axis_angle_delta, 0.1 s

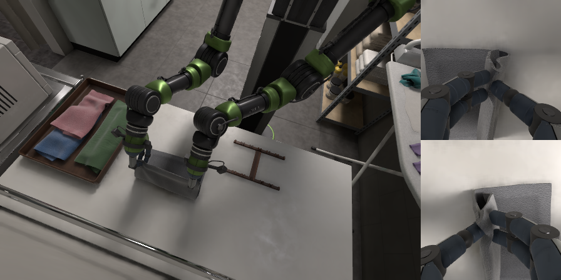R 651 -369 951, 13 0 -99, -99 -1 -13, 3, tips 0 -14 144, 12 6 146, -12 6 145. L 653 -170 957, 14 -1 -99, 99 1 14, 0, tips 0 8 145, 12 -8 147, -12 -10 147. Base. Camera 861 -110 1628, -48 -8 -87, -32 94 9

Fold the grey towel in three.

right position: -1.4 -0.1 -0.3; rotation: 0.01 -1.00 0.08 5.8; gripper: 0.0; thumb: 0.0 1.4 -0.5; index: 0.0 -1.2 -0.5; middle: 0.0 -0.9 -0.4
left position: -2.2 -0.1 -0.6; rotation: 0.04 -0.99 0.16 5.8; gripper: 0.0; thumb: 0.0 -1.6 -0.8; index: 0.0 1.3 -0.6; middle: 0.0 1.3 -0.6
base: 0.0 0.0 0.0
